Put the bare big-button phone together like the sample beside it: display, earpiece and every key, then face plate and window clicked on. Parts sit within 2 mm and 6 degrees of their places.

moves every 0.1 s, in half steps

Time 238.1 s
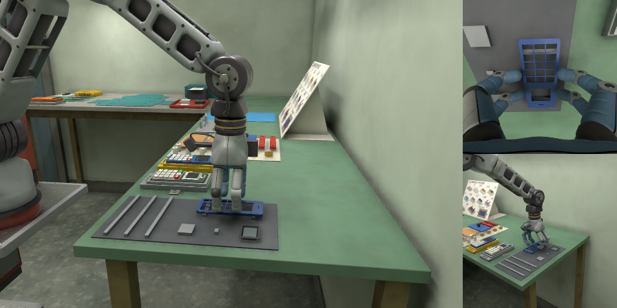C518 R500576400500600500511500599051t518467633i518533633m482534633r482466633e421464417

R500514500
R500510500
R500506500
hold
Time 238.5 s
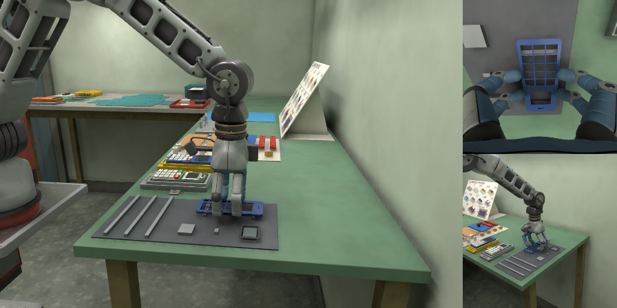C518 R500578401499600501511500599051t518466633i518533632m482534633r482466633e422465417

R500504500
Ri500501501
Rr500502498
Ri500500501r500505498
Ri500499500r500501500
Rt500504499i500494499m500494499r500504500
R500502500t500505498i500493498m500493498r500505499
R500494500
R498486501t500503499
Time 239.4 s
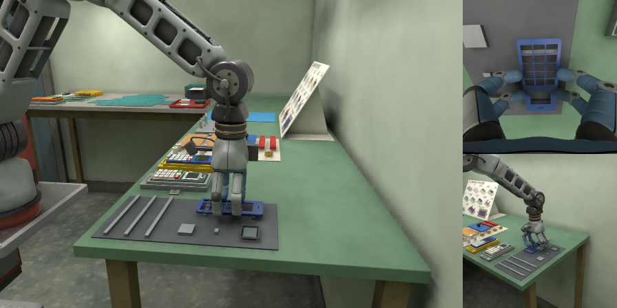C518 R500578401499600500511500599048t518468632i518532632m482532632r482468631e422465417

R492468509t500504499i500494499m500494499r500506499
R481456521i500493498m500493498r500507498
R461460544t500505499i500492498m500492498r500508498
R443476565t500506498i500491497m500491497
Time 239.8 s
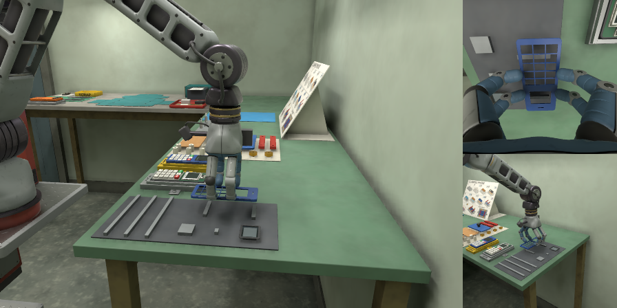C518 R496570405499600500511500599048t518468632i518532633m482532632r482468632e415460420

R427490581i500490497m500490497r500510497
R423498585t500507498i500489497m500489497r500511497
R424500587t500508497i500488496m500488496
R429500583502500499500i500487496m500487496r500513496
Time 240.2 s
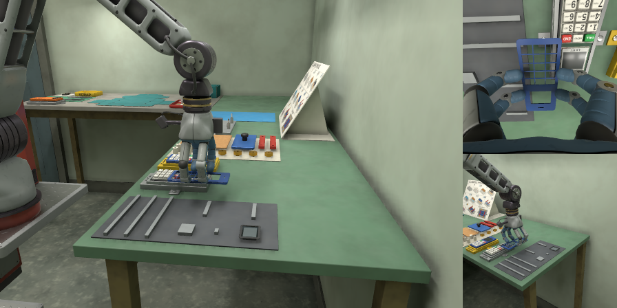C518 R482569420499600500511500599048t518468632i518532633m482532632r482468632e403453428

R438500569
R451504553
R469508535
R484512519
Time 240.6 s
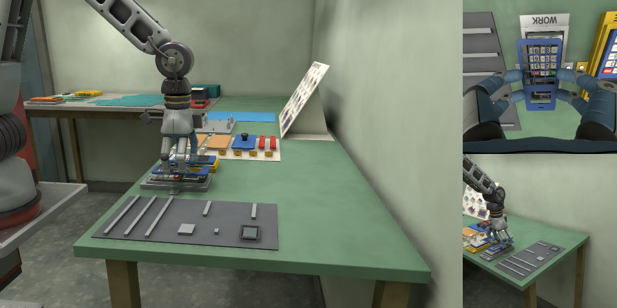C518 R470570434500600500511500599048t518468632i518532632m482532632r482468632e394449432

R495510507
hold
hold
hold
R498502504
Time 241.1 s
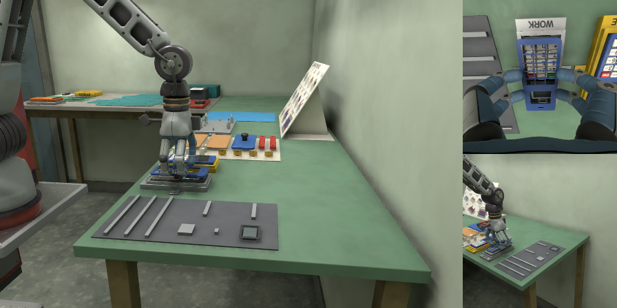C518 R469571435500600501511499599048t518468632i518532632m482532632r482468632e395450432

R495504507503500500500
R497506505
R498508501
R500508500
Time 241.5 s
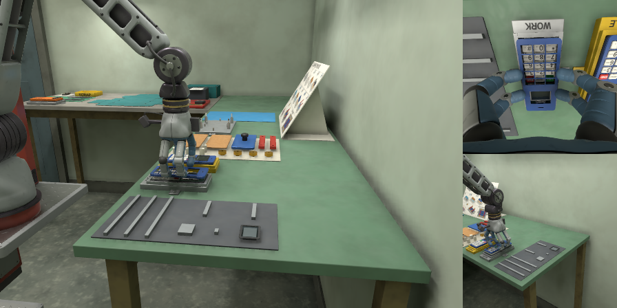C518 R468572436500600502511498599048t518468632i518532632m482532632r482468632e395450432

R500506500t500509497i500486495m500486496
R500504500
hold
hold
R497498497
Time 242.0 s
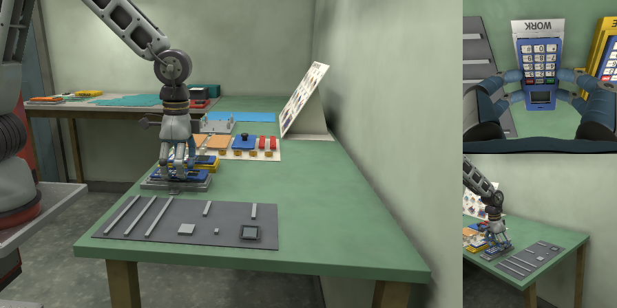C518 R468573436500600502511498599048t518468632i518532632m482532633r482468632e396450432

R496494495
R499494498
R503498503
R503504503
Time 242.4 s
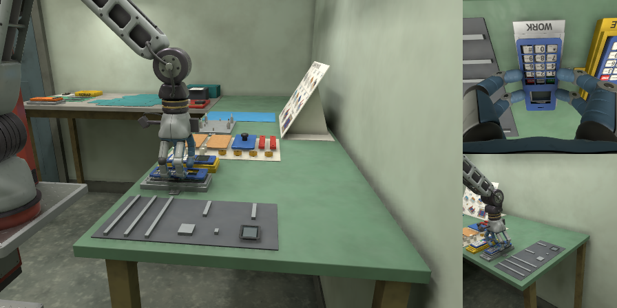C518 R468573436500600502511498599048t518468632i518532632m482532633r482468632e395450432

R501504502
R500504500
hold
hold
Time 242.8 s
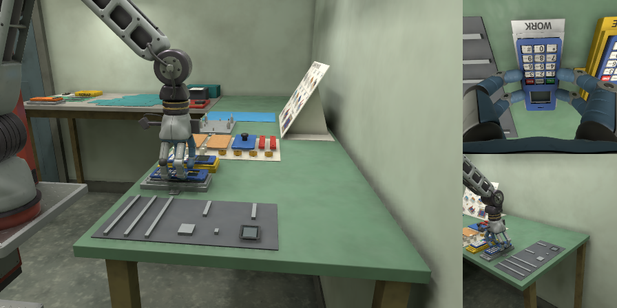C518 R468573436500600502511498599048t518468632i518532632m482532633r482468632e396450432

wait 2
R500502500
R500504500
R500504500
hold
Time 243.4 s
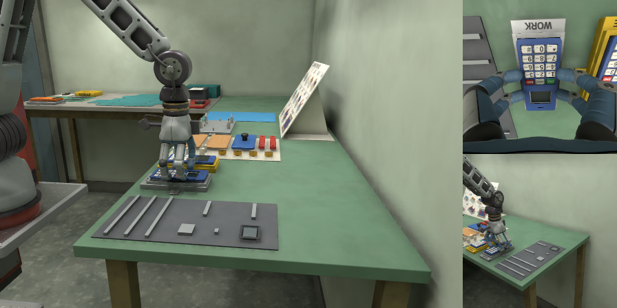C518 R468574436500600502511498599048t518468632i518532632m482532633r482468632e396450432

hold
R500508500
R500516500
R500520500
R500528500
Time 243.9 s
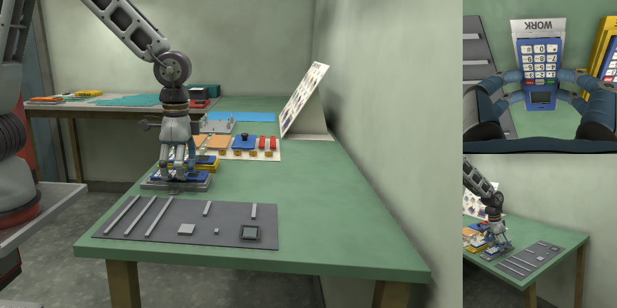C518 R468574436500600502511498599048t518468632i518532632m482532632r482468631e396450432

R500532500
R500534500
hold
Rt500506500i500489498m500489498r500510499
R500522500t500503501i500494500m500494500r500505500
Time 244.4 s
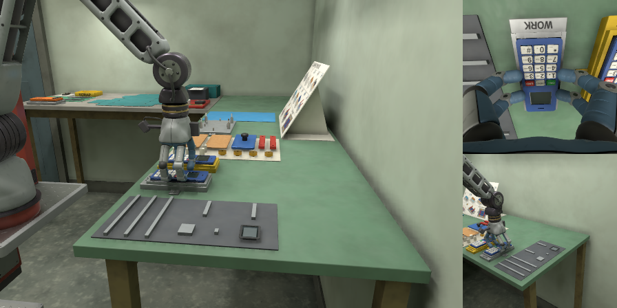C518 R468575436501600502511498599049t518468630i518533631m482533631r482468630e397450432

R500510500
R500500500
R500492500500500500500
R500492500
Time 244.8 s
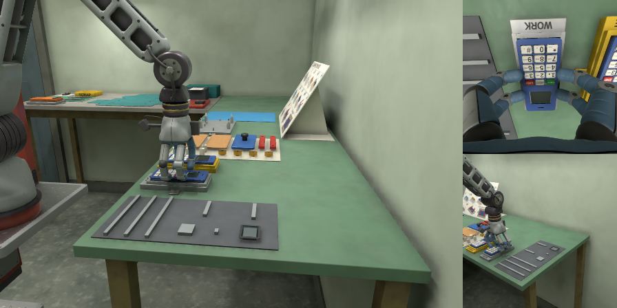C518 R468574436500600502511498599048t518468632i518532632m482532632r482468631e396450432

hold
hold
R500502500m500495499r500505499
R502504499t500501500i500498500m500498500r500502500
Rt500500501i500500501m500500501r500500501
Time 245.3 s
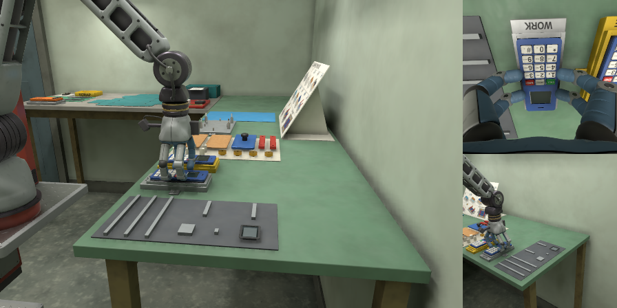C518 R468574436500600502511498599048t518468632i518532633m482532633r482469631e396450432

R502498499t500499501i500501501m500501501r500499501
R503486497i500502502m500501502r500498502
R506472492500500503500i500501501r500498502
R521470469501500507500
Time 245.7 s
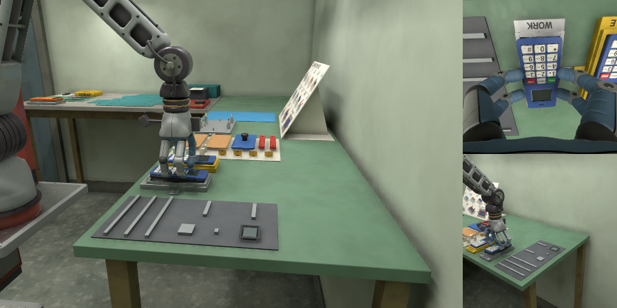C518 R469571435499600502511498599049t519470633i518534634m482534635r482467634e395450432

R537478445502498514500t500497501
R553490417502498517500t500497502
R561494402502500517500m500501500r500499501
R565496394500500516500i500500501
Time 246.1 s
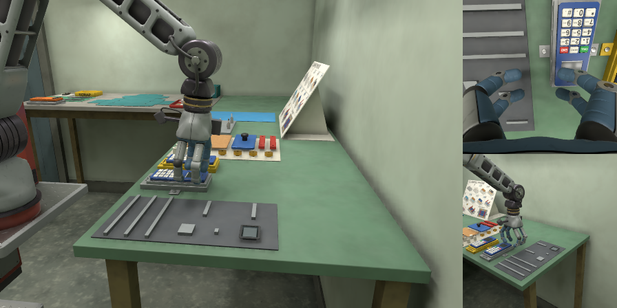C518 R480568417487599504511498599052t519466635i518534634m482534635r482466634e406454426

R566498396499500517500i500501500
R567498394499500517500
R567500394500500516500
R564498397500498516500
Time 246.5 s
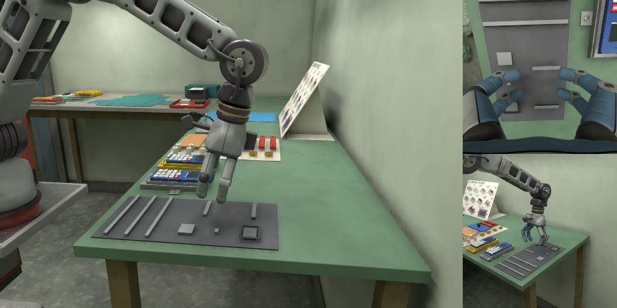C518 R492568398477597504511499599053t519466635i518535634m482534635r482465635e423466415

R561500402499498517500
R551506419499500517500
R540512436500500516500
R524518463501500510500
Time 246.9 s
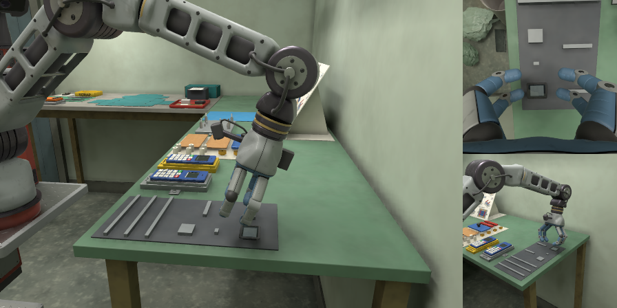C518 R503569380464593504510499599053t519466635i518535634m482534635r482465635e438483406

R511520482500500506500
R505512496
hold
hold
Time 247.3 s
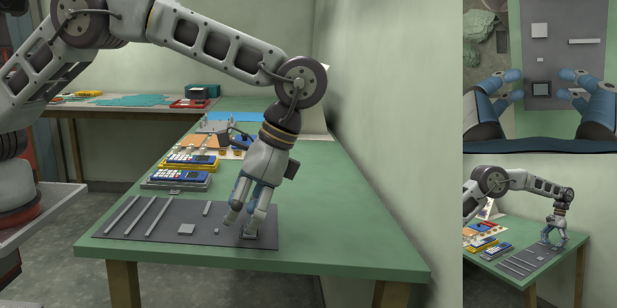C518 R504571378463593504511500599053t519466635i518535634m482534635r482465635e441487404

R498500501
hold
R500502500t500501498i500498498m500499498r500502498
R502510499t500503497i500499500m500500499r500501500
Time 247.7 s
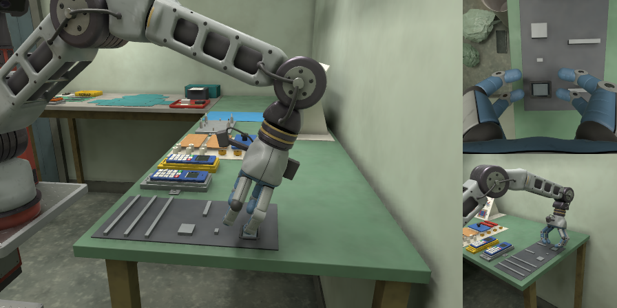C518 R504572378463593504511500599051t519467634i518534633m482534634r482466634e441487404

R500520500500500503500t500503499i500495499m500496499r500505499
R500522500t500500499i500499498m500499498r500501498
R500520500t500501499i500500499m500500499r500499500
R500514500t500502500i500496499m500495499r500504499
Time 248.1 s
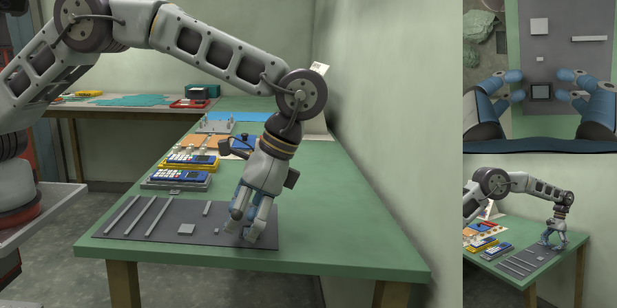C518 R504575378462592504511500599048t519468632i518532632m482532632r482468633e442489404

R500510500t500500499i500500498m500500498r500500498
R500506500t500499500i500499499m500499499r500500499
R500502500t500503498i500494497m500494497r500506497
Rt500501499i500500499m500500499r500500499
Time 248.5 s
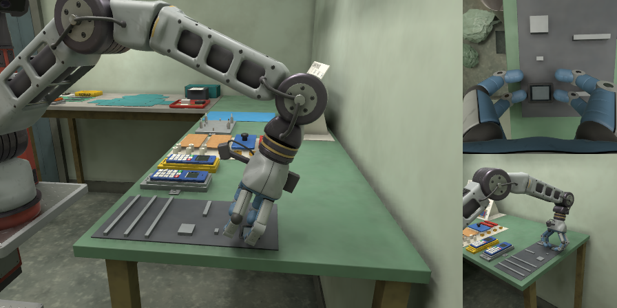C518 R504577378462592504511500599044t519469631i518529631m482529631r482470631e442490404

Ri500501500m500501500
Rt500503500i500499501m500499501r500502500
Rt500506500i500496501m500496501r500505500
Ri500495500m500495500
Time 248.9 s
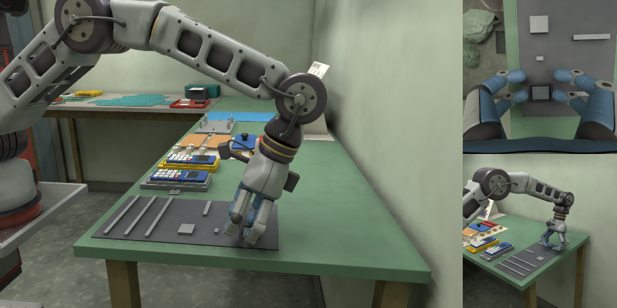C518 R504577378462592504511500599036t519474631i518527631m482527631r482474631e442490404

Rt500504500i500495500m500495500r500505500
Ri500496500m500499500r500501500
Rr500500499
Rt500498500m500497499r500502499
Rt500499499i500496498m500494497r500506498
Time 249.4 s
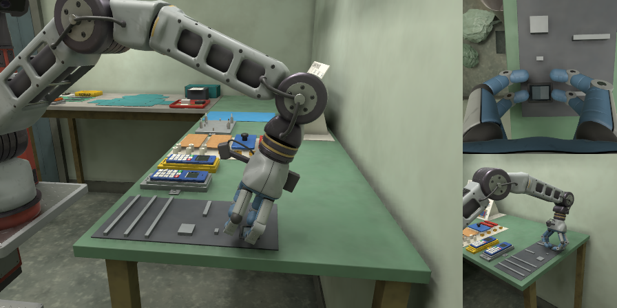C518 R504577378462592504511500599030t519477631i518522631m482526631r482474631e442489404

Rt500502498i500493497m500490496r500509497
Rt500504498i500493497r500510496
Rt500503499m500490496
Ri500498499
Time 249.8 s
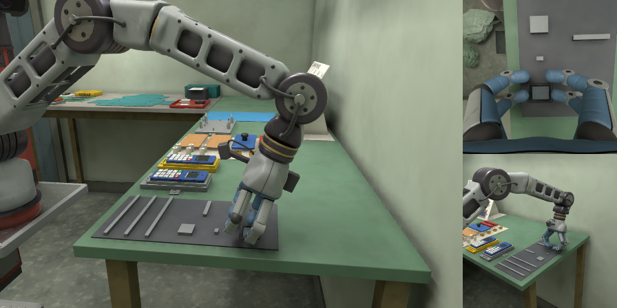C518 R504577378462592504511500599020t519479629i518515628m482526631r482474631e442490404

R500498500
R500490500
R498480501
R494464511
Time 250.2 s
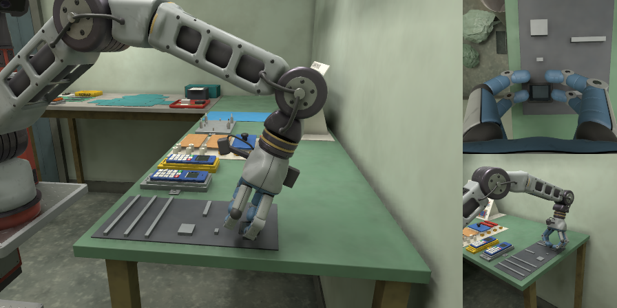C518 R504574379462592504511500599019t519480629i518515627m482526631r482474631e442489404

R485454529
R467460560
R452476586
R441490603
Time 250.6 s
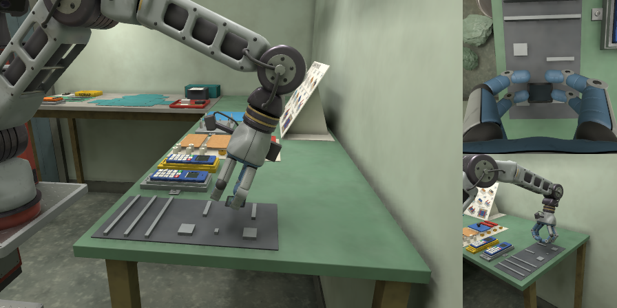C518 R496567392462592504510500599019t519480629i518515627m482526631r482474631e435478410

R436498610
R435500614
R436500613
R439500610502500499500
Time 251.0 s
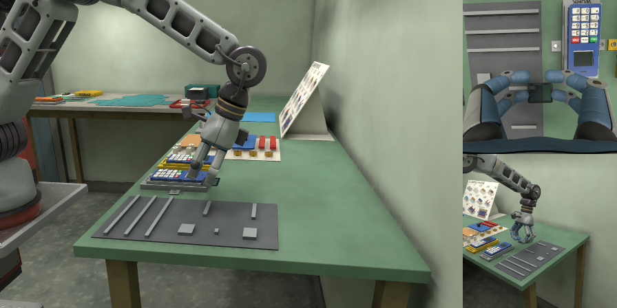C518 R484567413462592503511501599019t519480629i518515627m482526631r482474631e424466422

R441500603
R449502588
R461506571
R477512544
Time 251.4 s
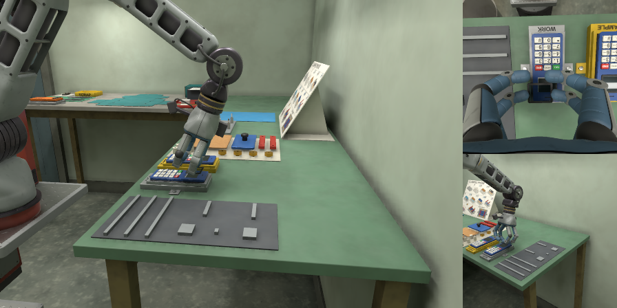C518 R473568432463593503510500599019t519480629i518515627m482526631r482474631e416460430

R487516522
R495512507
hold
hold
hold
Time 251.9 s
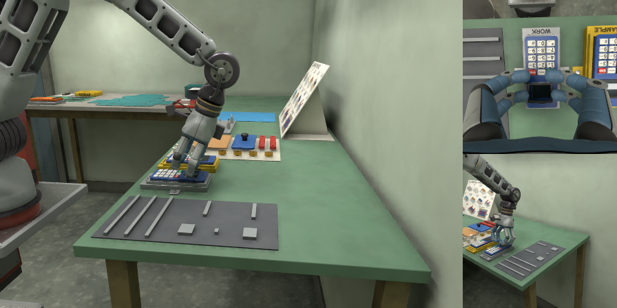C518 R472570435462593504511500599019t519480629i518515627m482526631r482474631e416460431

R498502504496502501500
R497504508494502502500
R498506507496502501500
R500506503
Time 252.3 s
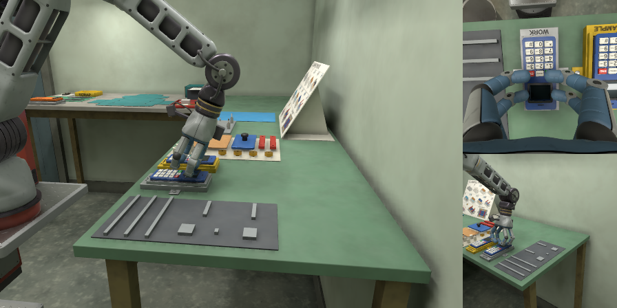C518 R471571436462592502512503599019t519480629i518515627m482526631r482474631e416460432

R500506500
R500506500
hold
hold
